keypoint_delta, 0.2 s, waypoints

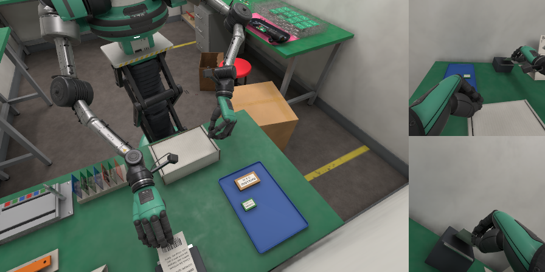R -106 550 122, 29 71 -64, 31 -71 -63, 0, tips 15 43 124, 20 53 126, 4 54 125, -12 48 121, -28 51 109. L 11 546 454, -54 74 -40, -59 1 81, 0, tips 13 -41 124, 22 -49 125, 4 -51 125, -12 -59 121, -28 -53 109. Base. Camera 692, -2 77 63, 100 3 0

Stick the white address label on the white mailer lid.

R500462527500500500500500500t501510496i499491497m500497499r500499499l500500500 L500500500498500504503500497t501496499i499499500m500501499r500500500l500500500 B500500500
